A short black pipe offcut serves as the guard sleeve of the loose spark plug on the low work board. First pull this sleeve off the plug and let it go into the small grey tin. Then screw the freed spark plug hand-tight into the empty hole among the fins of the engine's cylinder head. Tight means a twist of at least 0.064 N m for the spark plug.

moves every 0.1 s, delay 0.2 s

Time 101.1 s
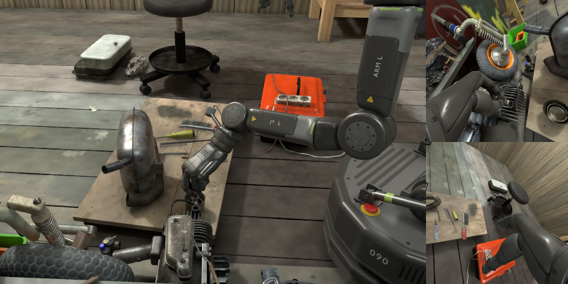C535 R554587557500600500436500576096t515488623i521606624m504606625r487607622l472604602e638531581 L493670441493600494584509553001t515463624i524448625m507446625r490457556l478458551e581605412

L500504500
hold
hold
hold
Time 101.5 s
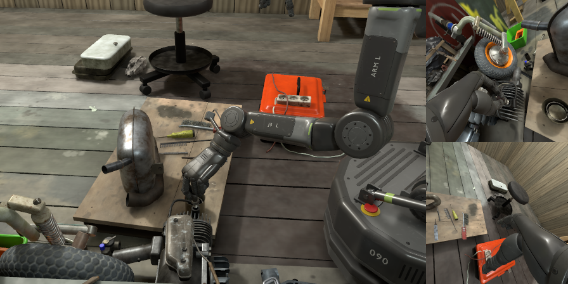C535 R554587557500600500436500576096t515488623i521606624m504606625r487607622l472604602e638531581 L493673441494600494584508553001t515463624i524448625m507446625r490457556l478458551e580605413

hold
Lt502488496i498505498
L501499500
hold
L501500500
L500500500
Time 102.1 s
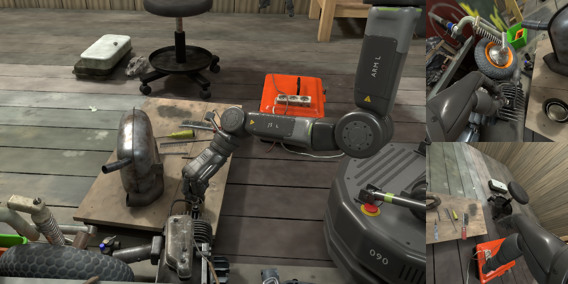C535 R554587557500600500436500576096t515488623i521606624m504606625r487607622l472604602e638531581 L493673441494600494584509553001t516463624i524448625m507446625r490457556l478458551e580605413

L500501500
L500501500
L501501500
L501501500
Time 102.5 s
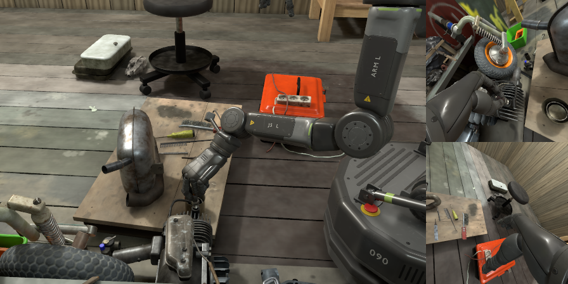C535 R554587557500600500436500576096t515488623i521606624m504606625r487607622l472604602e638531581 L493673441494600494584508553001t516463624i524448625m507446625r490457556l478458551e580605413

L501501500
L500502500
L501498500
hold
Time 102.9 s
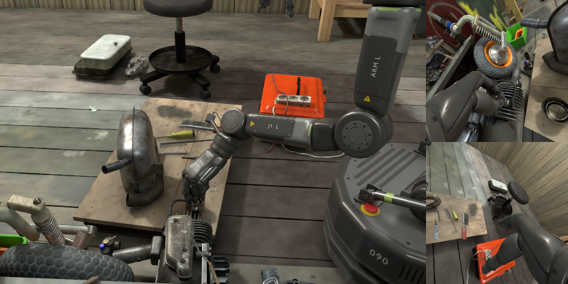C535 R554587557500600500436500576096t515488623i521606624m504606625r487607622l472604602e638531581 L493674441494600494584509553001t516463624i524448625m507446625r490457556l478458551e580605413

hold
hold
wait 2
L499499498503504496500
L498499497506510493500
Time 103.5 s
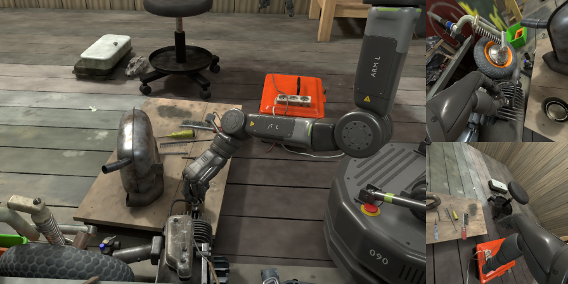C535 R554587557500600500436500576096t515488623i521606624m504606625r487607622l472604602e638531581 L493674441494600494585508553001t516462624i524447626m507445625r490457556l478458551e580605413

L498499498505520494500
L499499498502530498500
L500498499500541500500
L500499499500550500500e468463442
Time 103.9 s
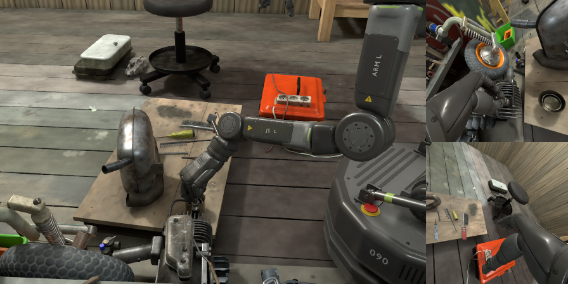C535 R554587557500600500436500576096t515488623i521606624m504606625r487607622l472604602e638531581 L493674441500600500597500524001t517463624i524447626m506447625r490457556l478458551e578601403

L500499500500555500500
L501499500501555500500
L501499500501545500500
L501499499501534500500
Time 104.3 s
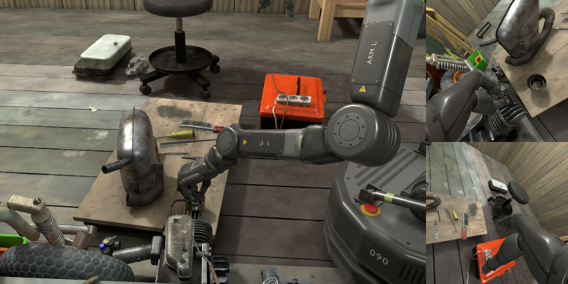C535 R554587557500600500435500576096t515488623i521606624m504606625r487607622l472604602e638531581 L492674441500600499592500460001t518463625i524447626m506447624r490457556l478458551e561584383

L501499500500527500500
L501499501500526500500
L501499500500524500500
L501499500500523500500t498488496i498506498m500504499
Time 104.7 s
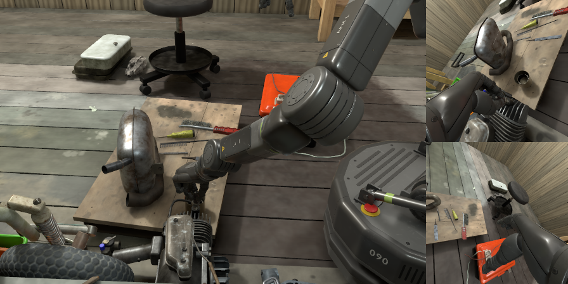C535 R554587557500600500436500576096t515488623i521606624m504606625r487607622l472604602e638531581 L492674441499600500566500425001t518463625i524447625m506447624r490457556l478458551e540568381

L501499499500522500500e466480522
L500498499500522499500e475487520
L501499499499523499500
L501499500499533500500
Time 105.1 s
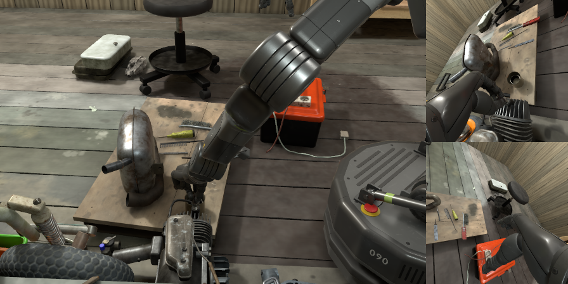C535 R554587557500600500436500576096t515488623i521606624m504606625r487607622l472604602e638531581 L492674441500600501540501409001t518463625i524447626m506448625r490457556l478458551e527559389

L501499499500545501500
L501499499499553500500
L501500499499556500500
L501500499499556500500
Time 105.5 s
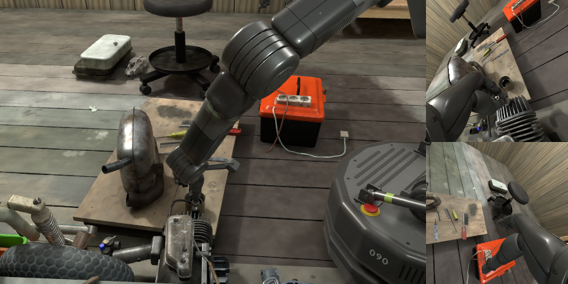C535 R554587557500600500436500576096t515488623i521606624m504606625r487607622l472604602e638531581 L492674441500600501475501403001t518463624i524446626m506447625r490457556l478458551e521560399

L501500499499554500500
L501499499498539500500
L501499499499518500500
hold
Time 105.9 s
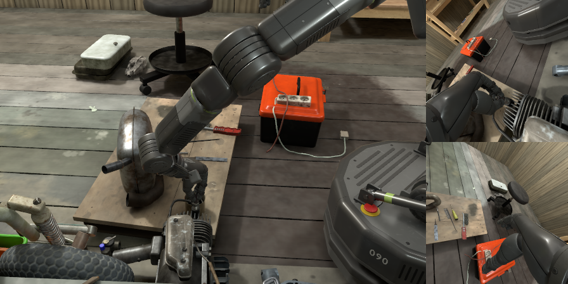C535 R554587557500600500436500576096t515488623i521606624m504606625r487607622l472604602e638531581 L492674441500600501425501434001t518463624i524446626m506447625r490457556l478458551e519567414

hold
L501499498
L501498500500500500500
Li498508497m499505497
hold
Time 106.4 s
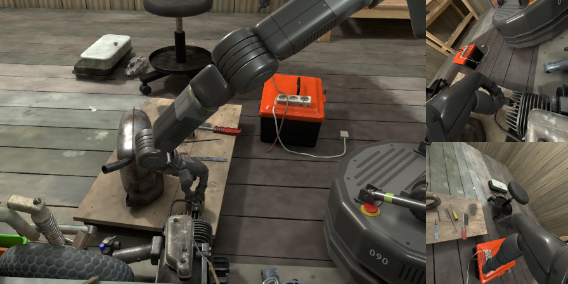C535 R554587557500600500436500576096t515488623i521606624m504606625r487607622l472604602e638531581 L492674441501600501423501437001t517462624i524446626m506447625r490457556l478458551e519568416

hold
hold
L501498500500500500500
hold
hold
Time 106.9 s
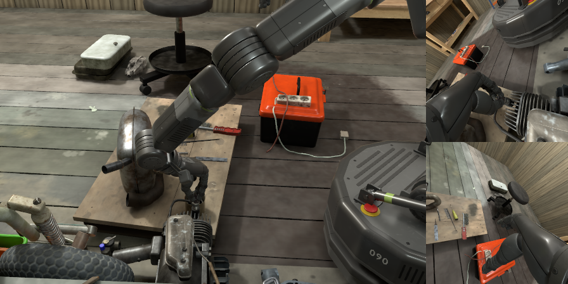C535 R554587557500600500436500576096t515488623i521606624m504606625r487607622l472604602e638531581 L492674441501600501422501437001t517462624i524447626m505447625r490457556l478458551e519568416

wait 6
L501499500499495501500t500495498i499504498m500502499
L501499499499488501500t500499500i500500501m500500501
L501499499499477501500t500501500i500499500m500499500
L501500499500467500500t500501500i500498500m500498500
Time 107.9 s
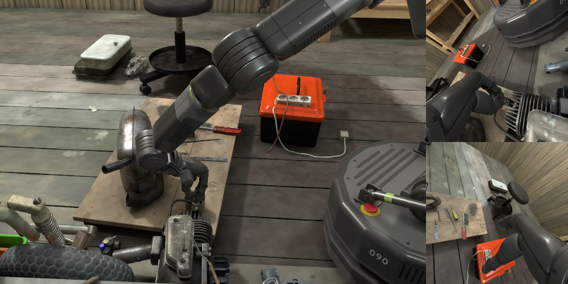C535 R554587557500600500436500576096t515488623i521606624m504606625r487607622l472604602e638531581 L492674441500600500427500431002t517463624i524446626m505447625r490457556l478458551e519567414

L501500499500456500500t500502499i500495500m500498499
L500499499500448501500t500503500i499499499m500497500
L500498500500443501500t500504500i501490499m500495500r500502503l501502502
L499498501501444501500t499502501i501488499m501495501r500503504l500501503
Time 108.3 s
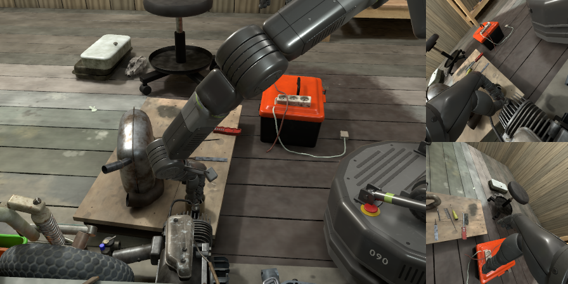C535 R554587557500600500436500576096t515488623i521606624m504606625r487607622l472604602e638531581 L493674440500600500476500403005t516465624i523447627m505443625r490457556l478458551e521562400

L499499500500455500500t499500500i500489497r500502507l500502505
L501500499500468500500i500497499m501499500
L501499500500475501500i500502500r500501503l500500503
L503499501500476500500r500500502l501500502
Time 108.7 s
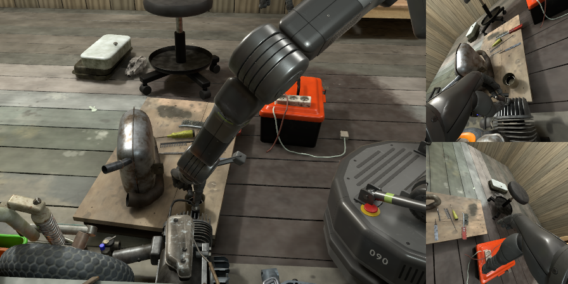C535 R554587557500600500436500576096t515488623i521606624m504606625r487607622l472604602e638531581 L492674441500600500542500409014t516467624i524436625m506439625r490460563l478460556e527559390

L502499502500476500500i500502500r500500502
L501499501500473501500r500500502l500500501
L500498499500470501500i500501500l500500501e546534487
L499497498500469501500r500500501
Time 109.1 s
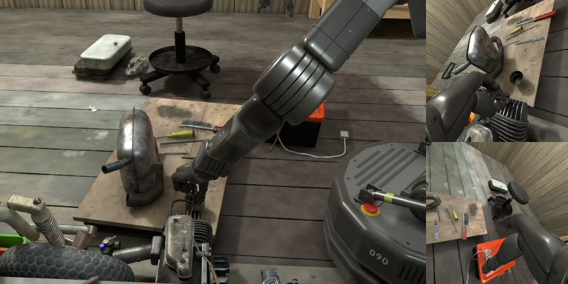C535 R554587557500600500436500576096t515488623i521606624m504606625r487607622l472604602e638531581 L493675441501600500567499426013t516467624i524438625m507439625r490460565l479460558e539567382

L498497501500464501500e548541505
L500499500500453501500l500501501e557553520
L499499500500446501500
L499498501500442501500
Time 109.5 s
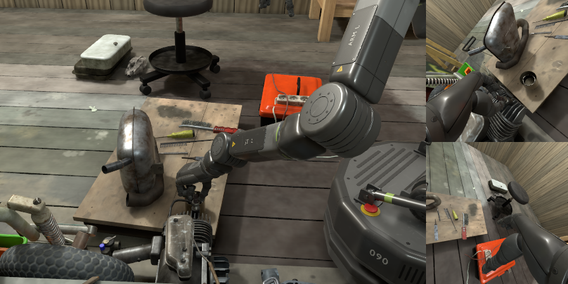C535 R554587557500600500436500576096t515488623i521606624m504606625r487607622l472604602e638532581 L493674440501600500598499479013t515467624i524439625m507439625r490460566l478461559e559583382

L500498502499442501500e532546564
L500498503499442501500
L499498503499442501500
L499499503500442500500e489518570
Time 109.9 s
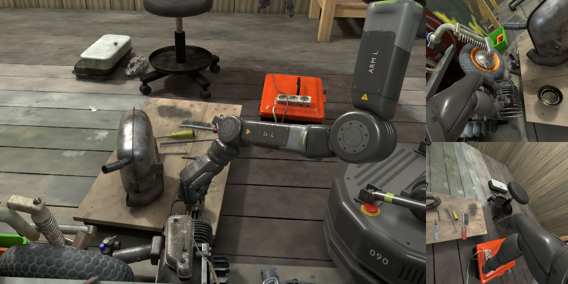C535 R554587557500600500436500576096t515488623i521606624m504606625r487607622l472604602e638531581 L493674440500600500588500547013t515467624i524439625m507439625r490460566l478461560e575601404

L499499504500442500500e473508559
L498498504499443500500e463499552
L497497503499443501500e460493551
L497497503499442501500
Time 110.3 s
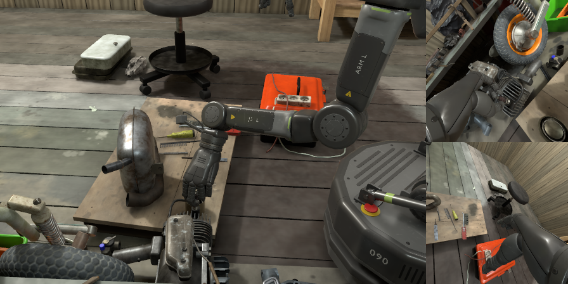C535 R554587557500600500436500576096t515488623i521606624m504606625r487607622l472604602e638531581 L493675440501600500527499596013t515467624i524439625m507439625r490460566l478461560e568606428

L497497502500442500500
L497497501500443500500
L498497501500456500500
L500498502500476500500
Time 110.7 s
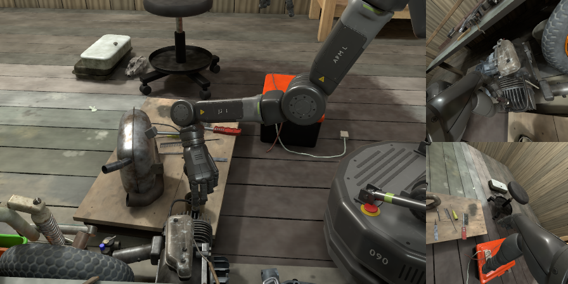C535 R554587557500600500436500576096t515488623i521606624m504606625r487607622l472604602e638531581 L493675440500600500449500586014t515468625i524439625m507439625r490460566l478461560e552600445

L500498501
hold
hold
L500498500500502500500t500497500i500502500m500502500
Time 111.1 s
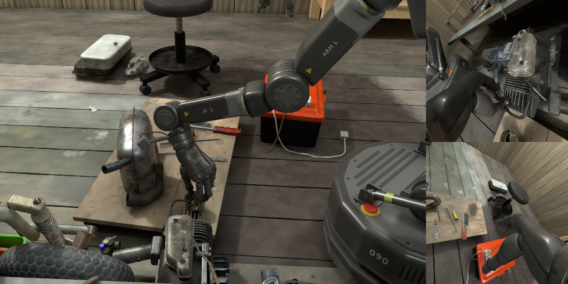C535 R554587557500600500436500576096t515488623i521606624m504606625r487607622l472604602e638531581 L492674441500600500432500573013t515467624i524439625m507439625r490460566l478461560e546597447

L500497500500503500500t500495500i500504500m500504500
L501497500500506500500t500495500i500504500m500504500
L501498499500511500500t500495500i500504500m500505500
L501499499500521500500t500500499i500504500m500505500
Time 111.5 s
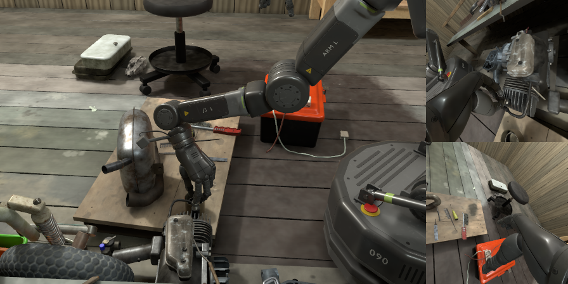C535 R554587557500600500436500576096t515488623i521606624m504606625r487607622l472604602e638531581 L492674441500600500437500577006t515464625i524443625m507443625r490460566l478461560e547597447

L501499499500531500500t500500499i500505500m499500500
L501499500500543501500i499505500
L500499500500553501500t499493498i499500499m500502499
L501498500500558500500t500489497i499501498m500505498r500500498l501499498
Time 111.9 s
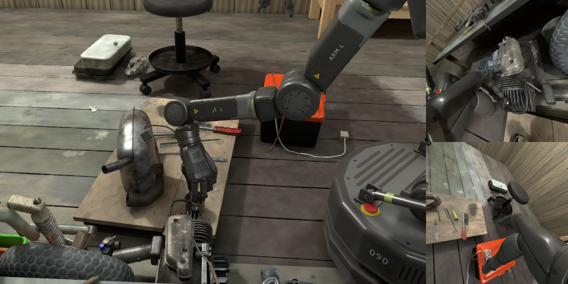C535 R554587557500600500436500576096t515488623i521606624m504606625r487607622l472604602e638531581 L492674441500600500471500596004t516465624i524448626m506444625r490460566l478461560e557602442

L501499500500559500500t500486496i499502498m500507498r500500497l501499497e532507446
L501499499500559500500i499504499m500506498r500500497
L501499499500559500500r500500497l501500497e517491434
L501499499500559500500t497488496r500500497
